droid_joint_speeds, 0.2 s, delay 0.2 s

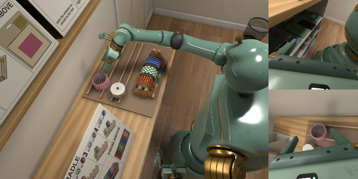R joints 79 24 -51 69 -134 85 -10, 691 -109 1022, 43 49 -76, 42 -85 -32, 110. L joints -35 65 -23 131 112 -12 88, 218 160 796, 35 -81 -47, -93 -37 -4, 110. Torso joints 296. Camera 306 414 1823, 19 -47 -86, -94 -35 -1

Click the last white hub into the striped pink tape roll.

[-0.11, -0.12, -0.06, -0.23, 0.07, -0.34, -0.50, 0.00, -0.01, 0.00, 0.01, 0.00, 0.01, -0.01, -0.01, 0.00, 0.000]
